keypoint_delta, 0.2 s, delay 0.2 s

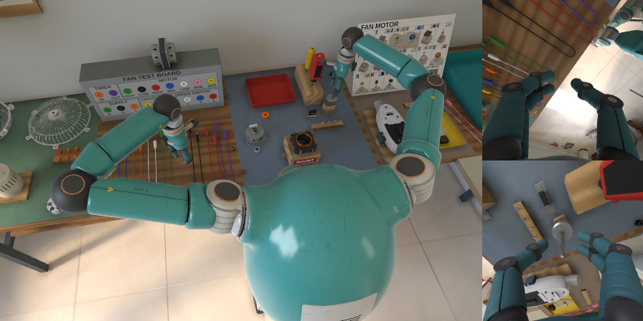R 369 930 909, -1 100 0, 18 0 98, 43, tips 0 -31 145, 12 30 146, -12 30 146. L -199 865 545, 1 100 -2, 62 -2 -78, 25, tips 0 22 146, 12 -21 147, -12 -20 147. Base. Camera 1068, -1 85 52, 100 1 0

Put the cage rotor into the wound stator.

R500502500498500493501499508t500496500i500504500m500504500 L500501500500499500500499500t500500500i500501499m500501499 B500500500
